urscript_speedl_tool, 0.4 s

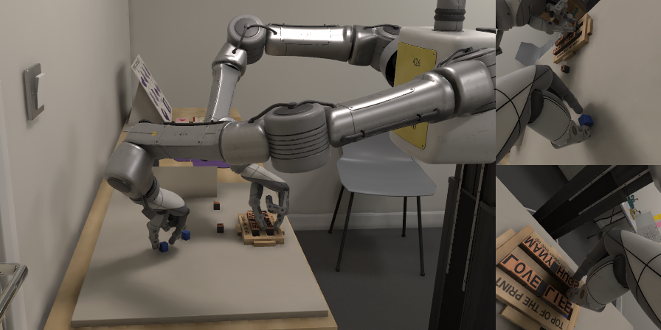R 67 528 1197, 4 95 -31, 99 0 12, 4, tips 16 35 134, 17 64 135, 7 47 75, -11 44 66. L -168 537 1114, -20 95 24, -76 0 -65, 11, tips 15 -31 135, 17 -70 136, 7 -47 80, -10 -44 71. Base. Camera 577, 1 31 95, 100 -3 0

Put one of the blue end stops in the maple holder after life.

speedl(in_tool([0.002, 0.000, 0.004, 0.00, 0.00, 0.00]), a=5) # right
rq_move(248) # right
set_thumb([0.000, -0.009, 0.002]) # right
set_index([0.000, 0.008, 0.003]) # right
set_middle([0.000, 0.000, 0.000]) # right
set_ring([0.000, 0.000, 0.000]) # right
speedl(in_tool([0.000, 0.000, 0.000, 0.00, 0.00, 0.00]), a=5) # left
rq_move(244) # left
set_thumb([0.002, -0.014, 0.000]) # left
set_index([0.000, 0.012, 0.000]) # left
set_middle([0.000, 0.000, 0.000]) # left
set_ring([0.000, 0.000, 0.000]) # left
set_base([0.000, 0.000, 0.000])
